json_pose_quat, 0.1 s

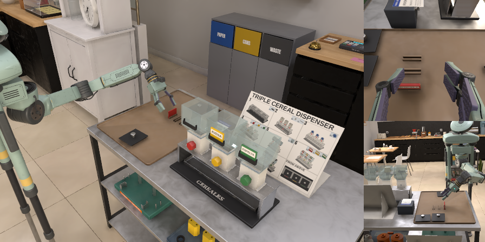R 848 -210 93, -1 -71 -70, -100 0 0, 75. Base. Camera -66 -1261 892, 59 60 -54, 72 -69 0
{"arm": {"position": [0.848, -0.210, 0.093], "rotation": [0.276, 0.652, -0.653, 0.271], "gripper": 0.075}, "base": [0.000, 0.000, 0.000]}

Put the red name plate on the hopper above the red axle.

{"arm": {"position": [0.848, -0.211, 0.093]}, "base": [0.019, 0.030, 0.001]}
